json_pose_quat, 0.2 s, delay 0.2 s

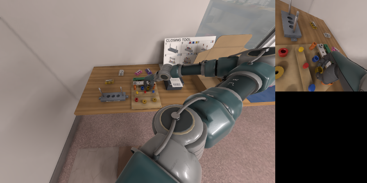R 304 -519 39, -1 1 -100, 98 -18 -1, 18, tips 15 30 124, 24 62 125, 7 64 126, -10 40 63, -21 39 57. Base. Head -54 50. Camera 79 -93 569, 39 -50 -77, -80 -59 -2
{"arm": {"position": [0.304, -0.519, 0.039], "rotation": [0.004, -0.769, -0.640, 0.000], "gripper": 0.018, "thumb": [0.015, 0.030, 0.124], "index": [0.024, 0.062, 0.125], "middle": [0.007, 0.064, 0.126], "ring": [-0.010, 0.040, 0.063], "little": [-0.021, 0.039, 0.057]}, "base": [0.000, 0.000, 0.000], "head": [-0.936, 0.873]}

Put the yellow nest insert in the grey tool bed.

{"arm": {"position": [0.319, -0.501, 0.114], "rotation": [0.016, -0.765, -0.643, 0.013], "gripper": 0.003, "thumb": [0.017, 0.041, 0.121], "index": [0.023, 0.056, 0.123], "middle": [0.007, 0.059, 0.124], "ring": [-0.010, 0.040, 0.059], "little": [-0.020, 0.040, 0.054]}}
